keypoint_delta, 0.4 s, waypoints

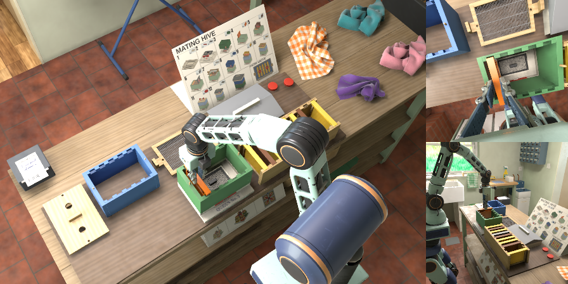R -27 1369 692, -1 100 -1, 82 2 58, 17. Base. Camera 2403, 1 86 51, 100 -2 0

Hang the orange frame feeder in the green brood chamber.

R497504499518500512490499492 B500500500
